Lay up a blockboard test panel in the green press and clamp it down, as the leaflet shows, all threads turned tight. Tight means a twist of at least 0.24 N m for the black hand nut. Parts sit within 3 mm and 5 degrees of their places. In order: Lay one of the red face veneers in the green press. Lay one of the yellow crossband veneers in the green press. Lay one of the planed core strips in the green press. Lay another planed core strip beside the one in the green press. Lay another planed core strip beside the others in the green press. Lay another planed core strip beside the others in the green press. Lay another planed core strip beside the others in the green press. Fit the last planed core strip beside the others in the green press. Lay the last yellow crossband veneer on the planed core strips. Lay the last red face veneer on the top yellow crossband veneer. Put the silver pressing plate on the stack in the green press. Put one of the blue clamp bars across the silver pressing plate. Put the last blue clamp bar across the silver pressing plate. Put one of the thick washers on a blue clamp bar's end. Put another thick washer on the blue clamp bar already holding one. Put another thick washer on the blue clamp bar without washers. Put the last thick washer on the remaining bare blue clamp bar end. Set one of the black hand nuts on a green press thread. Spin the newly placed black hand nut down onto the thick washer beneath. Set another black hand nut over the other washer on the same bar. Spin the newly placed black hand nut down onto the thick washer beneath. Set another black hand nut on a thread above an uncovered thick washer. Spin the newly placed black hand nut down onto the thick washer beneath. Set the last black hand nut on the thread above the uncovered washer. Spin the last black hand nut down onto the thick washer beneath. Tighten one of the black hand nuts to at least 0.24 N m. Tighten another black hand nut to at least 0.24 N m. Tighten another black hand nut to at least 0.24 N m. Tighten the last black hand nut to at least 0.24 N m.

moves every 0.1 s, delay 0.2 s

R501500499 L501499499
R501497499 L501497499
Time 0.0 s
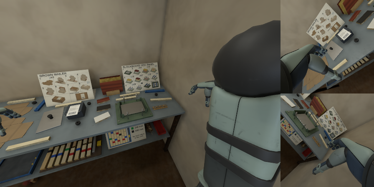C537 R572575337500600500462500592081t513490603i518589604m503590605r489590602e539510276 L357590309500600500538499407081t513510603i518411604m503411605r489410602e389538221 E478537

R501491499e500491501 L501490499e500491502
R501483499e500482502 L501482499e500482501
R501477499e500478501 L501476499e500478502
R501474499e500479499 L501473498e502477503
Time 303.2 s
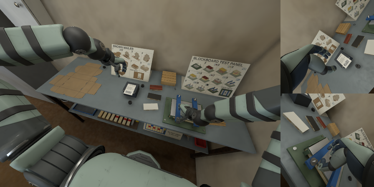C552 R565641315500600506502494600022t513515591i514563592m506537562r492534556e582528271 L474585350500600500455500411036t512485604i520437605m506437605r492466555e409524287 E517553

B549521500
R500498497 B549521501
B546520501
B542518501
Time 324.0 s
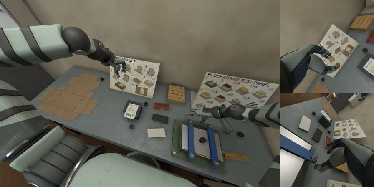C553 R584638305495600502415495552068t514496604i516587605m504566603r492534555e595533264 L474586348500600500455500411036t512485604i520437605m506437605r492466555e409524285 E517553

hold
E498500
Rt500499500 E482500
E453500
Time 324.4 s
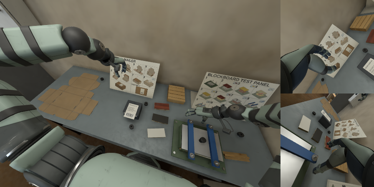C553 R584638305495600502415495552081t513490603i520589604m505589605r492534555e595533264 L474586348500600500455500411036t512485604i520437605m506437605r492466555e409524285 E517553

E420500
E395500
E386500
E395500
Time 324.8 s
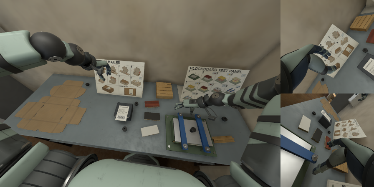C553 R565638322495600501405495532081t513489603i520589604m505590605r492534555e585533284 L448586339500600500476500403036t512485604i520437605m506437605r492466555e399524263 E504553

R500499499 E421500
hold
hold
hold
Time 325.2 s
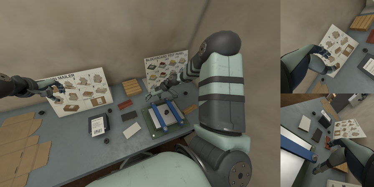C553 R520638340495600499401495489081t513490603i520589604m505590605r492534555e554533314 L406586307500600500519500402036t512485604i520437605m506437605r492466555e393524217 E480553

hold
hold
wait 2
R503494500500502500500t500502501i500497501m500497500
R508489503500505500500t500506501i500494501m500494500
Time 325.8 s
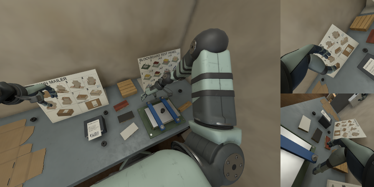C553 R516638341495600499401495485081t513490603i520589604m505590605r492534555e550533316 L403586303500600500523500403036t512485604i520437605m506437605r492466555e394524213 E477553

R519491510500510500500t500509501i500491501m500491500
R531497516500514500500t500511501i500490500m500490500
R539504521500519500500t500509500i500490499m500489500
R543511523500523499500t500506500i500490500m500489500
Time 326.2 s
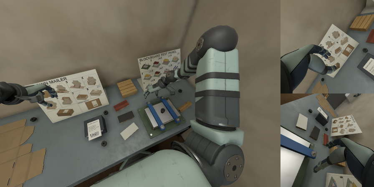C553 R522635344495600499400495496073t513496604i520580606m505582605r492534555e554531314 L403586303500600500523500403036t512485604i520437605m506437605r492466555e394524213 E477553

R543514523500525499500t500503499i500496500m500495500
R542514523500526499500t500503498i500496500m500495500
R542514523500528499500t500502499
R542515523500529499500t500503500m500497500
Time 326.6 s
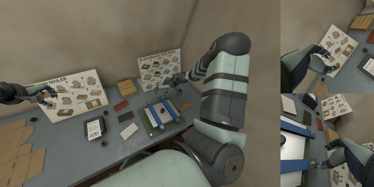C553 R540640355496600500405496532054t513504605i520571605m505572605r492534555e565534314 L403586303500600500523500403036t512485604i520437605m506437605r492466555e394524213 E477553

R541515523500529499500t500501500m500499500
R541514523500529499500t500506500i500497500m500497500r500500499
R542514523500528499500t500501500i500499500m500499500r499500500
R541514524500527499500t500501500r500500501
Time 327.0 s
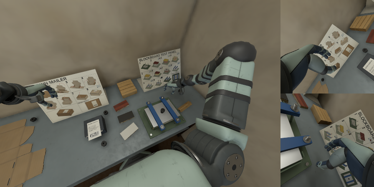C553 R559647366498600501428498570049t513507605i520568605m505569605r492534555e575540314 L403586303500600500523500403036t512485604i520437605m506437605r492466555e394524213 E477553

R541514524499526499500t500501500i500501500m500501500r500500501
R541514523499524499500
R539513521500521499500
R534511518500517499500
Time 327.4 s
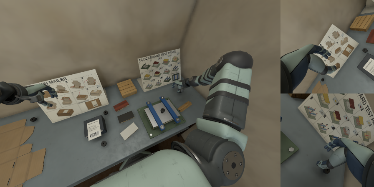C553 R578654377499600500462500592046t513510604i520568605m505568605r492534556e580548315 L403586303500600500523500403036t512485604i520437605m506437605r492466555e394524213 E477553

R524507513500511499500
R514504508501506499500
R507502503501503500500
R504500500
